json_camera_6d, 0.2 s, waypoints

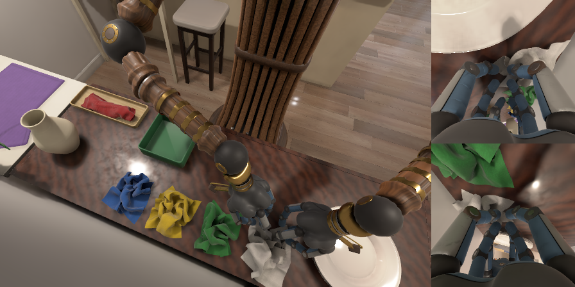R 136 237 649, 35 73 59, 86 -50 10, 22, tips 0 -20 179, 20 0 179, 0 21 179, -21 0 179. L 229 285 650, -40 47 79, 25 88 -40, 31, tips 0 25 179, 25 0 179, 0 -25 179, -25 0 179. Base. Camera 745, 2 -47 -88
{"right": {"position": [0.136, 0.237, 0.649], "rotation": [-0.370, -0.474, 0.799, 0.861, -0.499, 0.102], "gripper": 0.022, "thumb": [0.000, -0.020, 0.179], "index": [0.020, 0.000, 0.179], "middle": [0.000, 0.021, 0.179], "ring": [-0.021, 0.000, 0.179]}, "left": {"position": [0.229, 0.285, 0.650], "rotation": [0.881, -0.040, 0.471, 0.253, 0.882, -0.397], "gripper": 0.031, "thumb": [0.000, 0.025, 0.179], "index": [0.025, 0.000, 0.179], "middle": [0.000, -0.025, 0.179], "ring": [-0.025, 0.000, 0.179]}, "base": [0.000, 0.000, 0.000]}

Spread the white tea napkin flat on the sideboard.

{"right": {"position": [0.146, 0.262, 0.671], "rotation": [-0.366, -0.470, 0.803, 0.862, -0.496, 0.103], "gripper": 0.013, "thumb": [0.000, -0.017, 0.178], "index": [0.016, 0.000, 0.177], "middle": [0.000, 0.017, 0.177], "ring": [-0.017, 0.000, 0.177]}, "left": {"position": [0.226, 0.283, 0.656], "rotation": [0.792, -0.052, 0.608, 0.291, 0.908, -0.302], "gripper": 0.031, "thumb": [0.000, 0.025, 0.179], "index": [0.025, 0.000, 0.179], "middle": [0.000, -0.025, 0.179], "ring": [-0.025, 0.000, 0.179]}, "base": [0.000, -0.001, 0.000]}
